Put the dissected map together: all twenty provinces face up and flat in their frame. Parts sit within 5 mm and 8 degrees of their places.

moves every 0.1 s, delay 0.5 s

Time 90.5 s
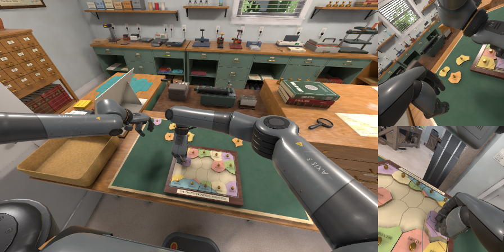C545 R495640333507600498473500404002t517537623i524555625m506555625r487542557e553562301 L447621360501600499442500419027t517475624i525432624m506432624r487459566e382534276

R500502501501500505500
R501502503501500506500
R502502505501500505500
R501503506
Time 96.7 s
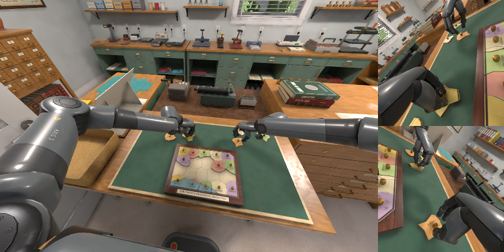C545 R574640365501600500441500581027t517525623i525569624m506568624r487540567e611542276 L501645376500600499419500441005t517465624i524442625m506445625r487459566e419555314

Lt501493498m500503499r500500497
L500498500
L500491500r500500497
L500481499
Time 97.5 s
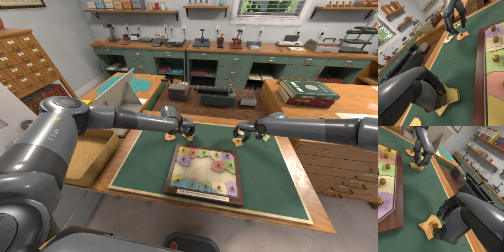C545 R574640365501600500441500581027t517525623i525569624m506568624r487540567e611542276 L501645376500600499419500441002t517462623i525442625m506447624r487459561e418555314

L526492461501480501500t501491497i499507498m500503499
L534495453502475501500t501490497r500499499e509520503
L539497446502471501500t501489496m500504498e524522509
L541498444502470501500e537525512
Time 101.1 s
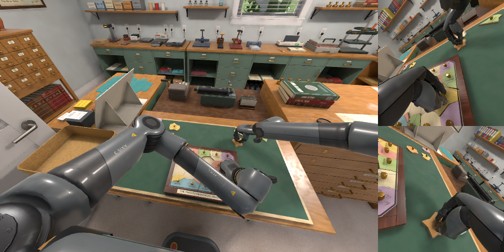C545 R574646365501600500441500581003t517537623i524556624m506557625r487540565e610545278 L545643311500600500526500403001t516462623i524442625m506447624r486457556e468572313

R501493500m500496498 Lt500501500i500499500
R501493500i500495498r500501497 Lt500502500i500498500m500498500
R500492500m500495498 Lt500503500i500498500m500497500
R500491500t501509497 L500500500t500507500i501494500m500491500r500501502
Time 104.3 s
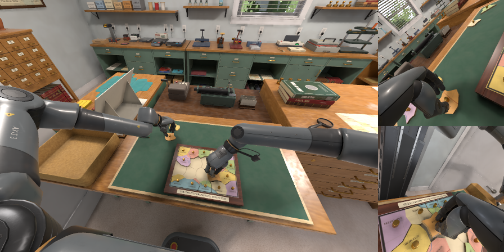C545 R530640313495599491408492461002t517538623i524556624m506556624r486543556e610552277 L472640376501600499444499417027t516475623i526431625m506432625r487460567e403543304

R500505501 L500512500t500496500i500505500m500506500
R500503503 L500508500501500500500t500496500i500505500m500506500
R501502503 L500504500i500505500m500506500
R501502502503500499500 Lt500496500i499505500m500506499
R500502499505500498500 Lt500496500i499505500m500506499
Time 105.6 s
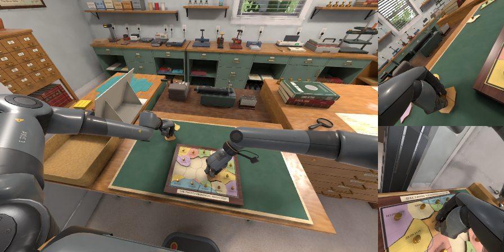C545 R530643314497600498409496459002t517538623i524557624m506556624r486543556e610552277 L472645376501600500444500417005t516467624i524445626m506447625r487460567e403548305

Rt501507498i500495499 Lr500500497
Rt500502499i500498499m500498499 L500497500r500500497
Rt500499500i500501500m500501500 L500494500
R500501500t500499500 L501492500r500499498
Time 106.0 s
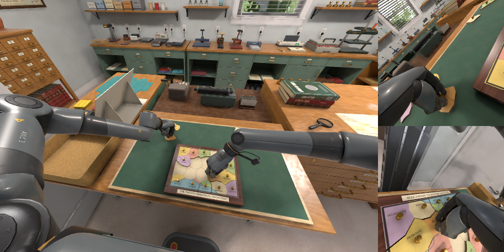C545 R531643314497600500409497459002t517538623i524557624m506556624r486543556e611552277 L472645376501600500444500417002t517464623i524443625m506448623r487460564e403548305

Rt500498500i500502500m500502500 L501492499
Rt500498500i500502500m500502500 L501491499
R501499499t500494500i501506500m500507500r500499502 L501490499m500503499r500499498
R501493499t500489500i501510500m500511500r500499505 L502487498500498500500
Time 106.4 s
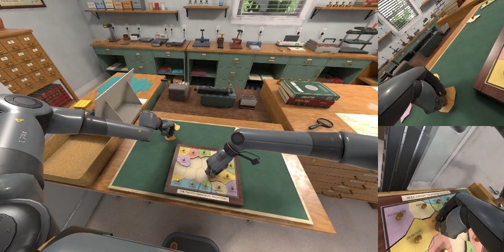C545 R531643314497600500409497459002t517538623i524557624m506556624r486543556e611552277 L472645376501600500444500417001t517464623i524444625m506448623r487460560e403548305

R501486500i501508500r500497506 L502486496500496500500
R504481502500503500500m500504500r500498506 L505485494500494500500
R508479505500506500500r500499505e507486491 L508486490500492500500
R517482513500512500500r500500504e509486488 L513488485500487500500
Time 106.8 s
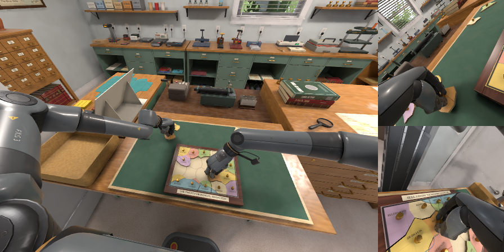C545 R531643314497600499409497459007t517536623i525559624m506559624r486543556e610552277 L472641376500600500444500417001t517464623i524444625m506448623r487459558e402545304

R527487520500519500500t500500501e513487481 L518491479500481500500
R538492528500528500500e514489477 L527493470500473500500e510506509
R547496533500534499500e514490476 L534496461500465500500e521509517
R551498537500536499500e512491477 L540497455500459500500
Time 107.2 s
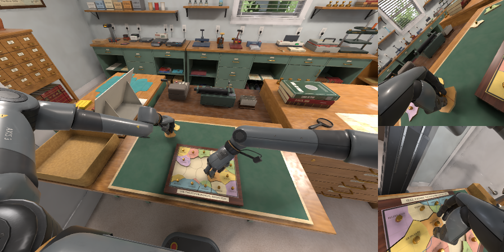C545 R532638314497600499408497460027t517526623i525568624m506569624r487540562e612550275 L474636374500600500448500414001t517464623i524444625m506448624r487458556e401543303

R553500539500538500500e508492483 L543499451500455500500
R554501539500539500500 L543502449500454500500
R554500539501539499500 L541505451499456501500
R553499539501539499500 L535510457499462501500e560532514
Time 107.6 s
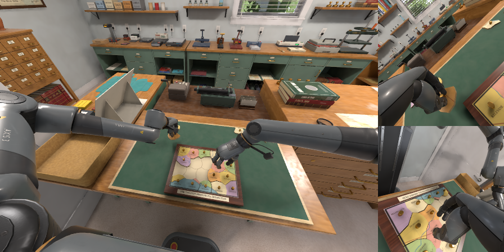C545 R543633322497600501401497487027t517525624i525569624m506569624r487540566e617544268 L481632365501600499474500403001t517464623i524444625m506448624r487458556e402544303

R552499539500538500500 L528513465499470501500e550528506
R552499540500538500500 L519515476499479500500e535523501
R552500540500538499500 L511515486499487500500e521516499
R551501540500538499500 L505511493
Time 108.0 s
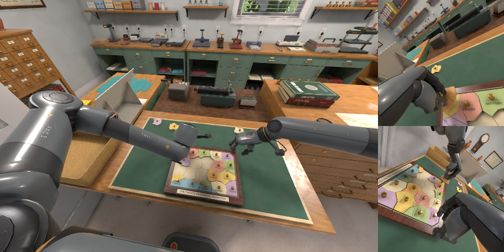C545 R565632338499600501409498542027t517525624i525569624m506569624r487540566e621541260 L497631345502600500537500407001t517464623i524444625m506448624r487458556e420553315

R549504539500537499500 L501506498
R543509533500532499500 L500502500500500500500
R535513527500526499500 L500501500
R524515519501518499500
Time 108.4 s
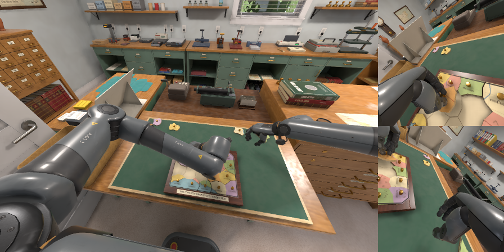C545 R588632355500600501446499584027t517525624i525569624m506569624r487540566e620538261 L509636330500600500574500433001t517464623i524444625m506448624r487458556e441565318

R515515512501511499500 L500500500
R507512506500505499500
R501507502500502499500
hold
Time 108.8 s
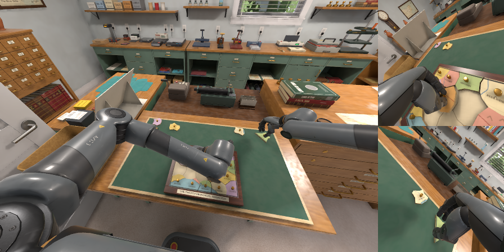C545 R609634370500600500496500600027t517525624i525569624m506569624r487540566e616541268 L511639328500600500578499437001t517464623i524444625m506448624r487458556e444567318

hold
R500500500
hold
R500501500t500504500i500498500m500498500
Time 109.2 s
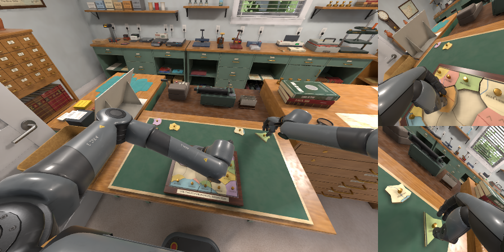C545 R617640375501600500515500599027t517525624i525569624m506569624r487540566e614547273 L511639328500600500578499437001t517464623i524444625m506448624r487458556e444567317

R500504500t500506500i500496500m500495500 L500502500500499501500
R500508499t500506500 L500505500501497501500
R500511499t500505500i500496500m500495500 L500506500
R500512500t500505500i500496500m500495500 L499506500
R500509501t500505500i500496500m500495500 L498504503
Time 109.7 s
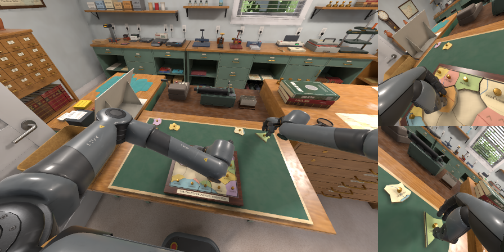C545 R617640375502600500516500599027t517525624i525569624m506569624r487540566e614548273 L511639328500600500577499437001t517464623i524444625m506448624r487458556e444567318

R500505500t500505500i500496500m500495500 L496503505
Rt500505500i500496500m500495500 L496501505
Rt500506500i500496500m500495500 L498501504
Rt500502499i500499500m500499500 L499501502
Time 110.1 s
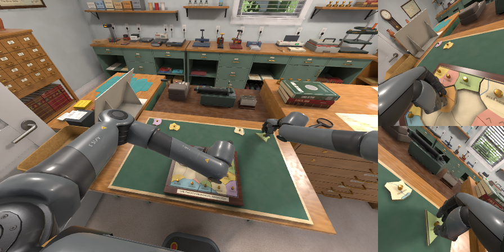C545 R617644375502600500516500599016t517532624i525565624m506564624r487540566e613550273 L511641329499600501579501439001t517464623i524444625m506448624r487458556e445569317

Rt501506498i500498499m500498499 L499502501
Rt501510496i500496498m500497497r500501498 L499502501
Rt501513495i500494498m500495497r500500497
Rt501511496
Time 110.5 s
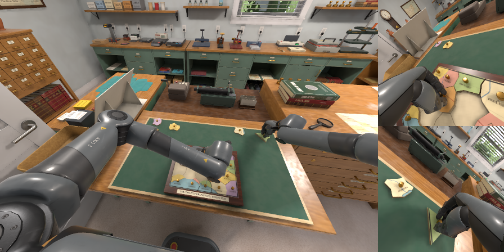C545 R617646375502600500515500599005t517537624i525560625m506558625r487540566e613552274 L510642330499600500579501439001t517464623i524444625m506448624r487458556e444569317

Ri499493498r500500497
Rr500500497
hold
Rr500500497
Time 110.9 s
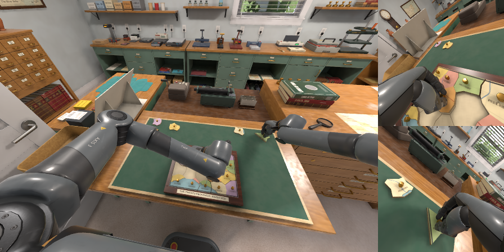C545 R617646375502600500516500599003t517539624i525560625m506556624r487540566e613552274 L510643331500600501579501439001t516464623i524444625m506448624r487458556e444569317

hold
R499500501
Rr500501498
hold
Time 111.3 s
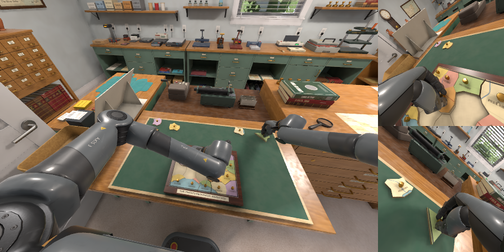C545 R617646375502600500516500599001t517540623i525560625m506556624r487540562e613552274 L510643331500600501579501439001t516464623i524444625m506448624r487458556e444569317

hold
R500497501r500501499 Lt501495499i500504499m500501500
R500493501 L499501500t500501500i500501500m500501500
R500491501 Li500499500m500499500
R499490500 L500502500t500501500i500498500m500498500
R499489499e501490498 Lt500502500i500497500m500497500
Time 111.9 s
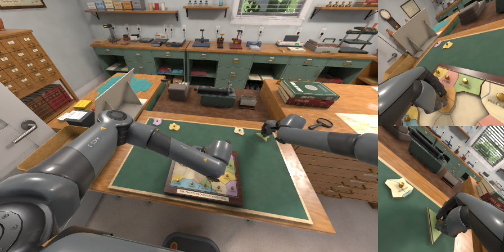C545 R617646376502600500516500599001t517540623i525560625m506556624r487541558e613552274 L510643331500600500579501439001t516464623i524444624m506448624r487458556e444569317

R499488499 L500500500t500503500i500497500m500496500
R498486500 L500495500t500510500i501491500m500486500r500501504
R496484498500501500500 L499488501t500513500i501491500m500484500r500502506
R492482496 L498482504500503500500t500507500m500489501r500502506
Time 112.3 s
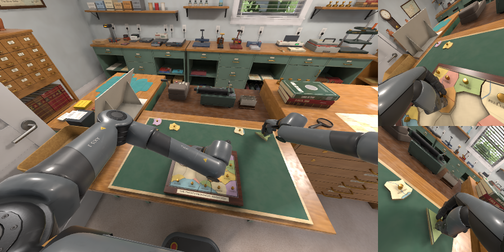C545 R617644376502600500515500599001t517540623i525560625m506556624r487542557e613551274 L509642331500600501579501439003t517466623i524443625m506448624r487458556e444569317

R488484494500502500500 L495480508500506500500t500501500r500500506
R481485492499503500500 L491483518500512500500
R472488489499504500500 L486488529500520500500i500499500m500501500r500500503
R461492483499506500500 L479493540500528500500e466472498
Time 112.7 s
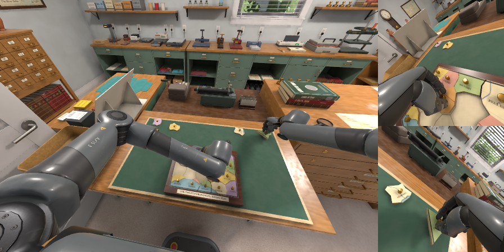C545 R616639375502600500516500599001t517540623i525560625m506556624r487542557e614547272 L510642331500600500579501439013t517470623i525439625m506442624r487458557e444569317

R450496478499507500500e502496496 L475496548500534500500
R442498475499508500500e499497501 L472498553500537500500
R437499473499509500500i499492497m500497499r500501500e495500508 L471499556500539499500
R435500472499510500500e491502514 L470500557500540499500
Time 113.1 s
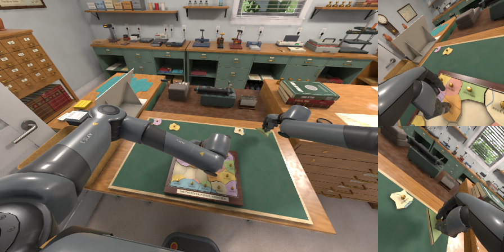C545 R611632373502600500519500598001t517540623i525560625m506556624r487542557e616543269 L507635335500600500573501432028t517476623i525432625m506431625r487460565e439564318

R435501472498510500500 L470501557500540500500
R436501472498510500500 L471503555499539500500
R437501472498509500500 L473504553499537499500
R441501474498509500500e475505529 L478506545500531498500
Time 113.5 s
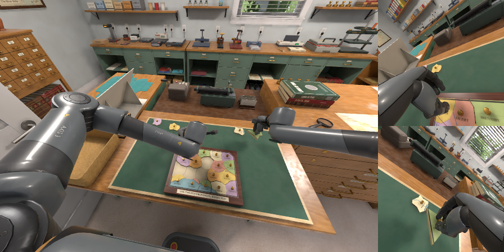C545 R591629365502600499528501596001t517540623i525560625m506556624r487542557e617541267 L498633354499600500534500406027t517475623i525431625m506432625r487460566e423552316

R445500476499508500500 L483508536501524499500
R444500475499508500500 L488510527501518499500e518500509
R440501473498509500500e460512531 L492511519501512500500e513508506
R436500472498510500500e451513532 L495511510501507500500e508510504
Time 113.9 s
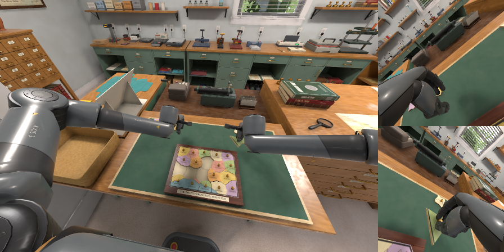C545 R563629353502600497542502591001t517540623i525559624m506556624r486543557e613543274 L487634378499600498477498403027t517475623i525431625m506432625r487460566e411547310

R436500473498510500500e448514528 L497506504500503500500e504505502
R437502473499509500500e445518523 L498503501
R438504473499509500500e442519518
R445509475499508500500e444518512
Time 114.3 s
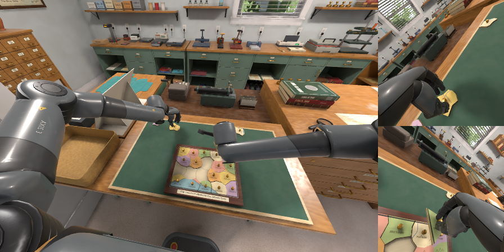C545 R538629342501600496554503584001t517540623i525559624m506556624r486543557e601547286 L479637394501600499442499418027t517475623i525431625m506432625r487460566e417544313

R454514479499507500500
R466517485499505501500
R479518491
R490515495500501501500
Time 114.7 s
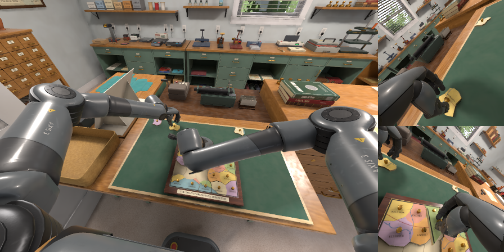C545 R511630331501600494565504576001t517540623i525559624m506556624r486543557e580553298 L478640397501600499437500422027t517475623i525431625m506432625r487460566e419547314

R497509498
R500504500
R500501500500500500500
R500500500
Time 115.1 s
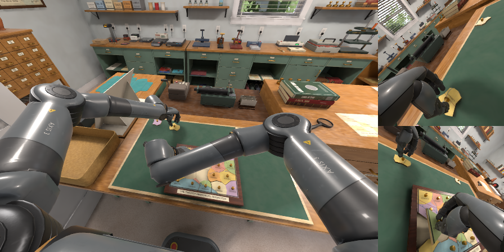C545 R491635322500600492573505568001t517540623i525559624m506556624r486543557e559561301 L478640397501600499437500422027t517475623i525431625m506432625r487460566e419547314

hold
hold
hold
hold
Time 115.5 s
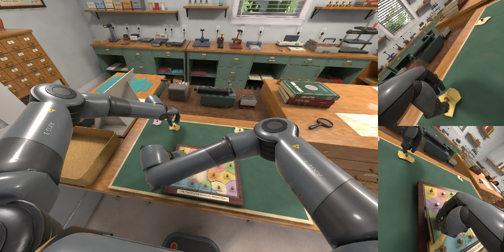C545 R488639321499600492574506567001t516540623i525559624m506556624r486543557e556564301 L478640397501600499437499422027t517475623i525431625m506432625r487460566e419547314

R501500499
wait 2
L500500499i500501500m500501500
R500500499501503499500 L500504499t500495500i499506500m500505500
R500501499503505498500 L499509500m500505500
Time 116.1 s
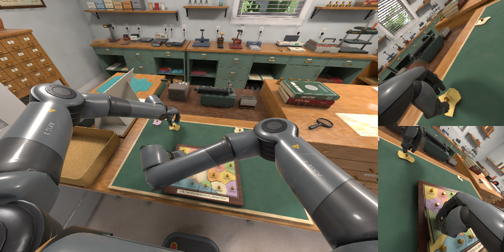C545 R488640321500600492574506567001t517540623i525559624m506556624r486543557e556564301 L478640397501600499437500422027t517475623i525431625m506432625r487460566e419547314

R500503500 L499512500i499506500m500505500
R500505501 L500511500t500496500i499506500m500505500
R500504504 L501508500t500496500i499506500m500505500
R499502506 L500505500t500496500i499506500m500505500
R499501504502500499500 L500501500t500496500i499507500m500505500
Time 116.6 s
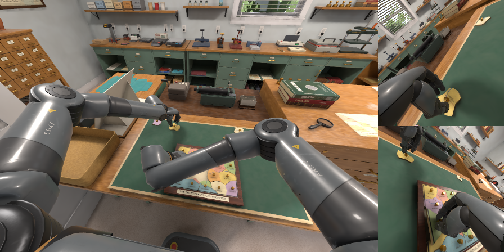C545 R488640320500600493575505566001t517540623i525559624m506556624r486543557e555564301 L478640397501600499437500422025t517474623i525433625m506433625r487460566e419547314

R498502500504500498500 Lt500496500i499506499m500505500
R498502498505500498500 Lt500496500i500503499m500506500
R498502498505500498500 Lt501497499i500503499m500501499
R498502498 Lt501493498i500505499m500502498r500500499
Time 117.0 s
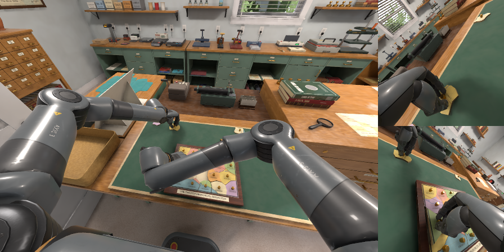C545 R488641321501600495577502564001t517540623i525559624m506556624r486543557e554565301 L478645397501600499437499422012t517469623i525441625m506440625r487460566e420550315

R499502499 Lt501491497i500506498m500503497r500500497
hold
R499501500 Lt501491497m500505498r500500497
Lr500500497
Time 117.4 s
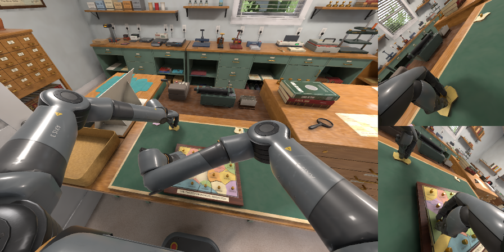C545 R488642322503600499577498564001t516540623i525559624m506556624r486543557e552566301 L478645397501600499437500422004t516466624i524446625m506445625r487460566e420551315

Rt502509497i499492497 Lt501492498r500500497
Rt502507498i499494498m500498499
R500500499t501502500i500498500m500499500 L500497500r500500497
Rt500499500i500501500m500501500 L500494500
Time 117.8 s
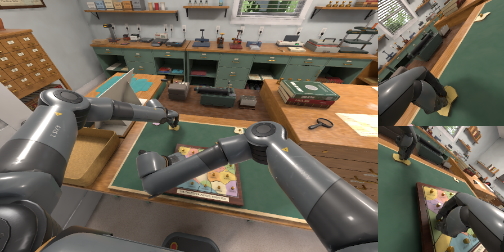C545 R487643322504600502577495564001t516540623i525559624m506556624r486543557e550566300 L477645397501600499437499422002t517465623i524448625m506445624r487460564e420551315

Rt500499500i500501500m500501500 L500492500
R500500500t500498500i500502500m500502500 L500492500r500499499
Rt500498500i500502500m500503500 L500492500
R500498500t500493500i501505500m500507500r500499501 L500491500
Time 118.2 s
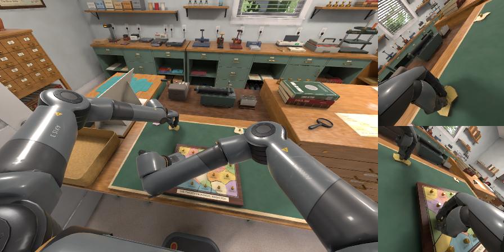C545 R487643322504600502577495564001t516540623i525559624m506556624r486543557e550566300 L477645397501600499437500422002t516465623i524448625m506445625r487460560e420551315

R500492500t500489500i501510500m500512500r500499505 L501489498500501500500r500499499
R500485500t500490500i501507500r500497507 L502487497500502501500e498491499
R505480501500499500500i500503500m500505500r500498507e507487503 L502486496500502501500e499489499
R512478502500497500500t500497500i500499500r500499505e515482504 L503486495500503500500
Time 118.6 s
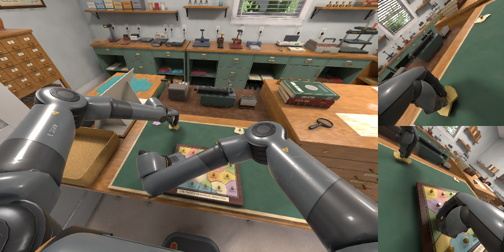C545 R487643322504600502577496564005t517538624i525562625m506557624r486543557e551566300 L478643397501600499437500422002t516465623i524448625m506445625r487460558e419549314

R523479504500495500500i500498500m500499500 L507487491500506500500
R535483505500492500500 L512490485499509500500
R548487507499489500500r500500501 L515491479499512501500
R558490507499487500500e564477488 L519492474500515501500
